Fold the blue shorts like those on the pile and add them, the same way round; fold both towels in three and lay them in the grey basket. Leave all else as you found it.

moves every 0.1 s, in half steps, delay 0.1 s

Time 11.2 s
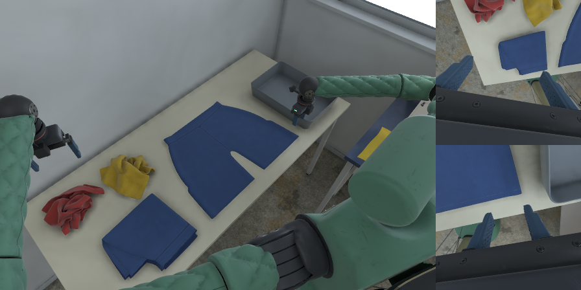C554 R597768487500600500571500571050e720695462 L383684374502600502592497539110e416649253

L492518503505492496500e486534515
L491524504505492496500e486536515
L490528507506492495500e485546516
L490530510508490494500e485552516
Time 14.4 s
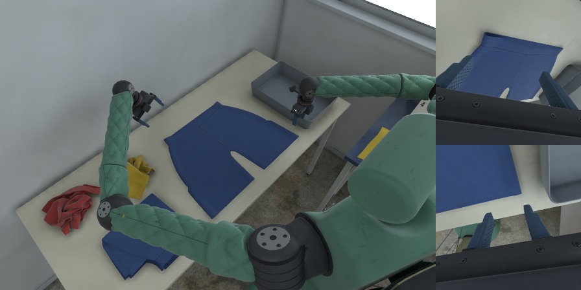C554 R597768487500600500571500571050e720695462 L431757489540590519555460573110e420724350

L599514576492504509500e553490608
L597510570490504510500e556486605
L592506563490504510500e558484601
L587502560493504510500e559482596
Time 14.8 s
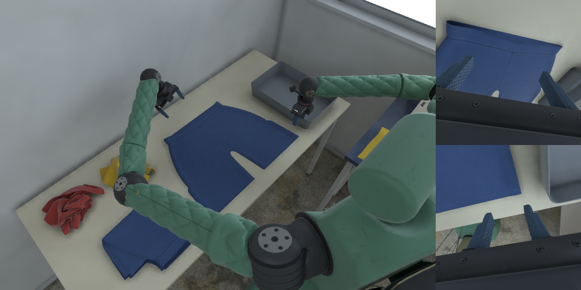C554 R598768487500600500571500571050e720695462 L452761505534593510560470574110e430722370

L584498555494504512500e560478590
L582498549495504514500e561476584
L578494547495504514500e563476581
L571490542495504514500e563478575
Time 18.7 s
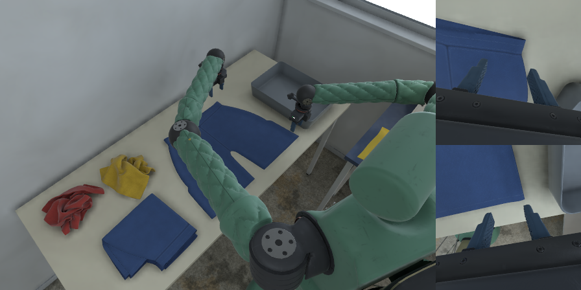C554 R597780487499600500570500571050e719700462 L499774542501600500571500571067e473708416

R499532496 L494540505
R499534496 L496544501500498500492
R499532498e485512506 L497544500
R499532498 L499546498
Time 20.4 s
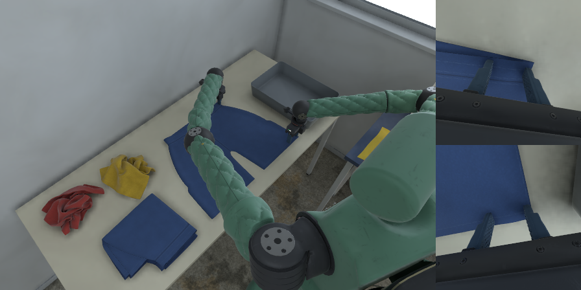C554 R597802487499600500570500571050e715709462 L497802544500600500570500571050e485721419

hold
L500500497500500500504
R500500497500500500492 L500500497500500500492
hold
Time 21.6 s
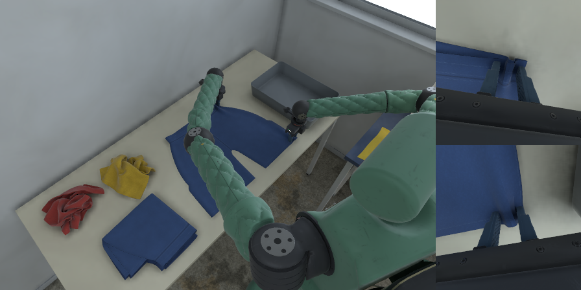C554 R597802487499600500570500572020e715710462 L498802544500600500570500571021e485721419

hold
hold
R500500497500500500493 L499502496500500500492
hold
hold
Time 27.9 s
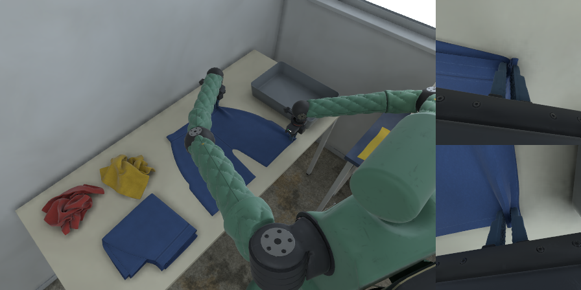C554 R597802487500600500570500571011e715710462 L498802544500600500570500571009e485721419

R499464496 L498482494e522490513
R495442494 L495468494e514484512
R492426489e496472508 L494456492e510484510
R491422484e493470510 L494454489e510488507
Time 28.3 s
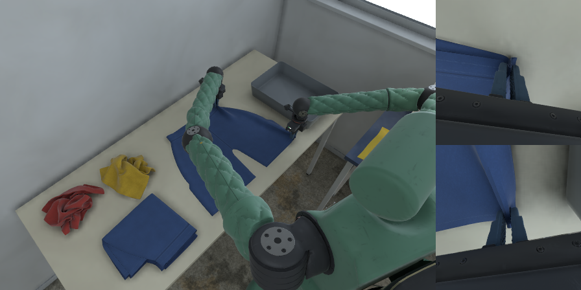C554 R596796487500600500570500571010e716707462 L497799544500600500570500571008e482718419

R487422482 L493454490e509484506
R483426480502500499500 L492458489503500498500
R479426478502500496500 L488460487505500496500
R472430473504500495500 L485462484505500496500
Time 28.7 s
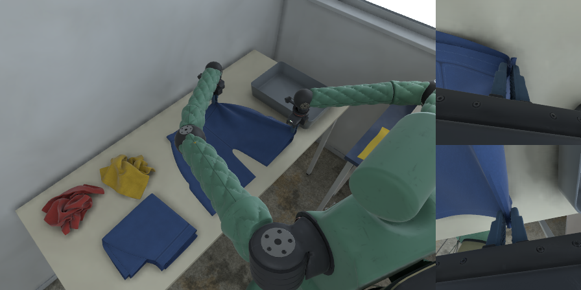C554 R594780484500600501570499571010e716700463 L496790542501600501570499571008e476715416

R470434467504500495500 L481464482505500496500
R466434465505498494500e458478524 L480464480505500494500
R465440464507500492500e452478526 L482466479505500494500
R463442460507500492500e445482526 L480468477507500492500
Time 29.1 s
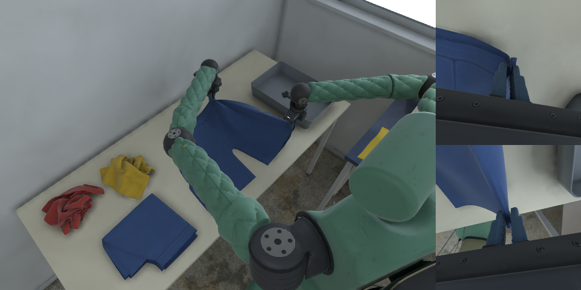C554 R588765478503600504570495571010e711695467 L493783539504600504570494571008e466713411

R462448459507500492500e442484526 L480472477507500492500
R458452457507500492500e438484527 L476474475507500492500
R458456454507500492500e432484526 L476474475508500491500
R454456452507500492500e422484526 L475476474508500491500
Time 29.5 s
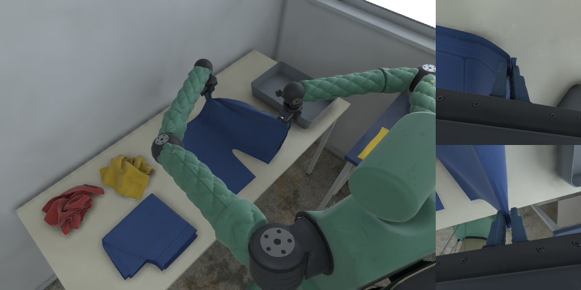C554 R579754469509599510570487571010e699690472 L488777534509599509570487570007e457713404

R453460450507500492500e421486524 L474478472507500492500
R452464449507500492500e417488522 L472480473507500492500
R450470447507500492500e413490520 L472482473507500492500
R449476448507500492500e409480518 L474486472507500492500
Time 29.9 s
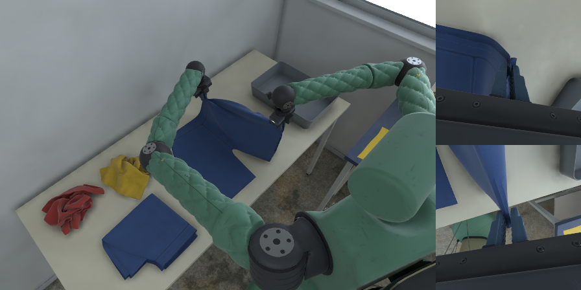C554 R569746459514598515569479570010e684686477 L483773529515598515569479569007e447714396

R449480448507500492500 L473488470508500491500
R449484446508500494500 L473490470508500491500
R448488444508500494500e394412505 L473492470508498494500
R448490444507500492500e391404501 L473492470508498494500
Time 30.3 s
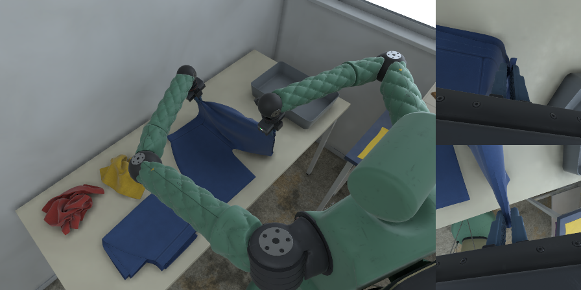C554 R558742448520596521567471568010e664682481 L477771523521596521567471568007e440716387

R448488447507500492500e396430495 L473494470507500492500
R448500444507500492500e393450490 L473498470507500492500
R450504447508500494500e398470487 L477500472507500492500
R452508446506500495500e400482483 L476504471508500494500
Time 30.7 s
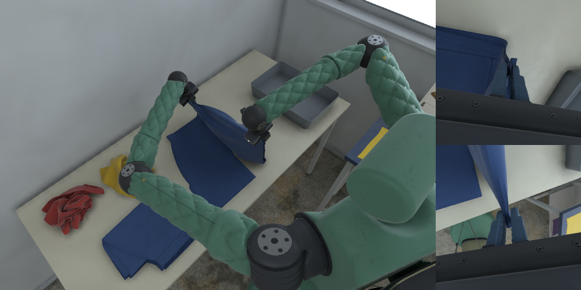C554 R546741437526593526565463566010e640663480 L470770517525593526565464566007e433718377

R453512448505500494500e396468475 L477506472508500494500
R454514449507500492500e397476472 L475504474507500492500
R452518449508500494500e398498471 L477506472507500492500
R453526448508500494500e405522473 L477512472508500494500
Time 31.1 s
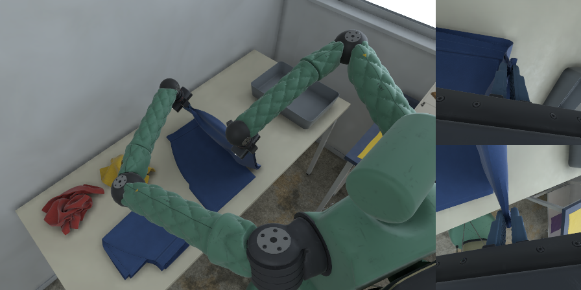C554 R535744426531590531563456564010e617656475 L465772511530590531563457564007e428721368

R456530451507500492500e408524471 L478514474508500494500
R457534452505500494500e404494459 L476516475507500492500
R459534456506500495500e403484450 L480516477508500491500
R459538456508500494500 L481518474508500491500
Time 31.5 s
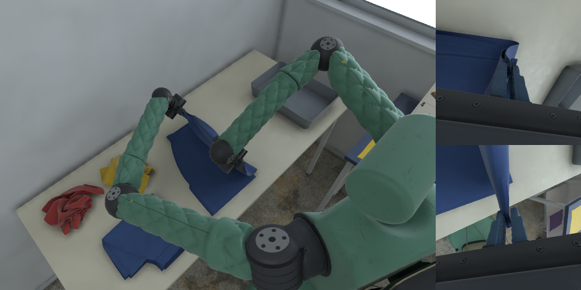C554 R524751415536586536561450562010e596656467 L459776506535587536561450562007e425724360

R463542458508500494500 L482520479508500494500
R466548461508500494500 L483524480508500494500
R468552464507500492500 L484526482507500492500
R470554467507498492500 L485526484507500492500
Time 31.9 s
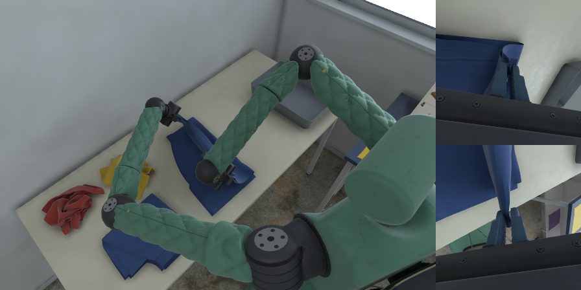C554 R515761406540582541558443558010e578660458 L454781501540582541558443558007e423728352

R473558468508498494500 L487528482508500494500
R476558471508500494500 L488528484510500493500e505524486
R478560474508500494500e455568466 L489528486508498491500
R483550480505500496500e465564474 L493522490505498494500e510524497
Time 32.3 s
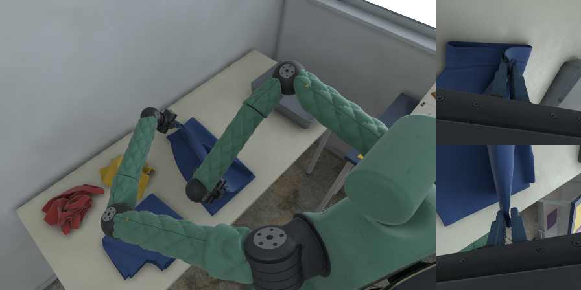C554 R508774400545577546554436555010e565670449 L451788497545577545555437555007e422733346

R490536487503500498500 L498516494505500496500
R498516494502500499500 L500504497
hold
R503496498
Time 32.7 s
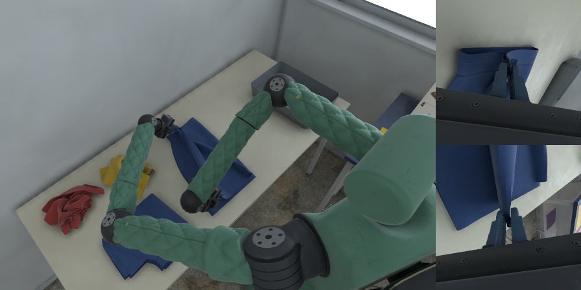C554 R505783397547574548552433553010e559679445 L449793496547574548552433553007e423736343

hold
hold
hold
L504496502
hold
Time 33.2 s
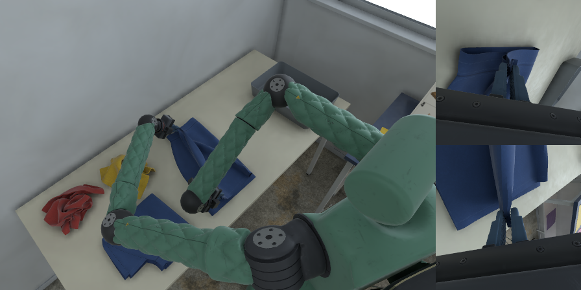C554 R505783397547574548552433553010e559679445 L449792496547574548552433553007e423736343

hold
hold
hold
R499506496 L502498499
R498514494502500499500 L502500499502500499500
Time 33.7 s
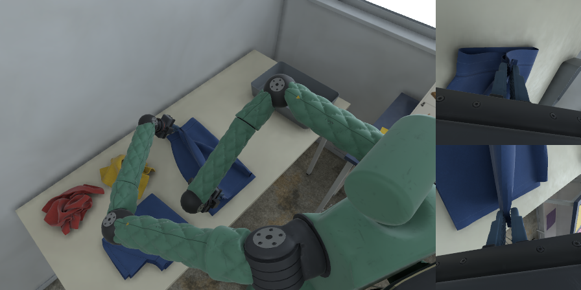C554 R505783397547574548552433553010e559679445 L449792496547574548552433553007e423736343

R498524491503500498500 L500504497503500498500
R496532488503500498500 L499506496503500498500
R493536488503500498500 L499506496503500498500
R494534489503500498500 L498506497503500498500
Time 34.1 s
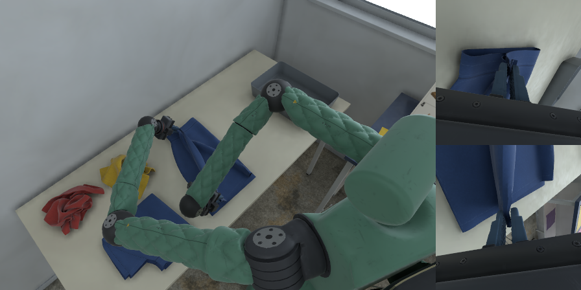C554 R504789396548573549551431551010e557683442 L449794495548573549551431552007e423737342

R497528492 L499504496503500498500
R500518493502500499500 L500502497
R501508494
hold
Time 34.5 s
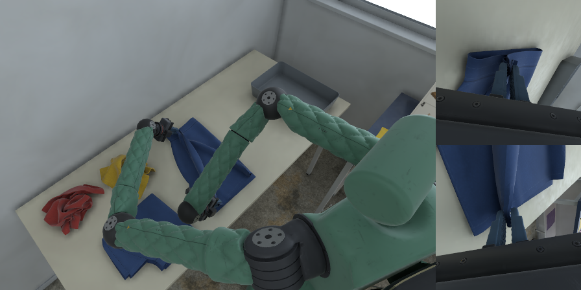C554 R503795394550571550550429550010e554688439 L448796495550571550550429550007e424739341

hold
hold
R506494501500500500510 L507492502500498500508
R508488504500500500520 L509488506500498500523
R509486506 L509486506
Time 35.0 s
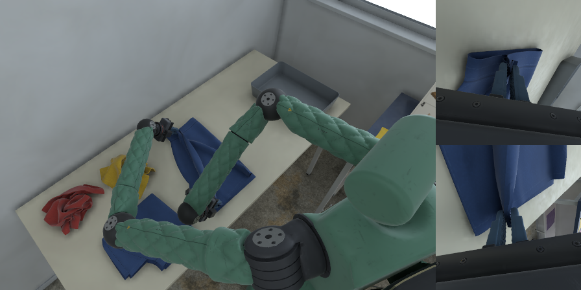C554 R503796394550571551550429550018e553688439 L448795495550571550550429550007e424739342

R510488507500500500515 L509486506500500500526
R510488507 L509486506
R509486506500500500515 L509486506501500502515
R509486506 L509486506
